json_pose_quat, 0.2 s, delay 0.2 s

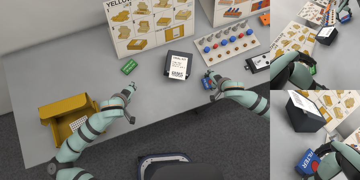R 542 -180 873, 0 -1 -100, 98 20 0, 52, tips 13 7 105, 18 72 105, 3 72 105. L 469 211 995, 3 -2 -100, -87 49 -4, 66, tips 13 0 105, 18 -78 106, 3 -81 105. Base. Camera 230 204 1932, 27 -2 -96, -8 -100 0
{"right": {"position": [0.542, -0.180, 0.873], "rotation": [0.003, 0.632, 0.775, -0.004], "gripper": 0.052, "thumb": [0.013, 0.007, 0.105], "index": [0.018, 0.072, 0.105], "middle": [0.003, 0.072, 0.105]}, "left": {"position": [0.469, 0.211, 0.995], "rotation": [0.009, -0.505, 0.863, -0.017], "gripper": 0.066, "thumb": [0.013, 0.000, 0.105], "index": [0.018, -0.078, 0.106], "middle": [0.003, -0.081, 0.105]}, "base": [0.000, 0.000, 0.000]}

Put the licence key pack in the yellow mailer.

{"right": {"position": [0.542, -0.180, 0.944], "rotation": [0.004, 0.609, 0.793, 0.001], "gripper": 0.036, "thumb": [0.015, 0.032, 0.101], "index": [0.018, 0.056, 0.104], "middle": [0.003, 0.063, 0.104]}, "left": {"position": [0.583, 0.203, 0.966], "rotation": [0.008, -0.710, 0.704, -0.012], "gripper": 0.058, "thumb": [0.013, -0.008, 0.106], "index": [0.018, -0.073, 0.106], "middle": [0.003, -0.077, 0.105]}}
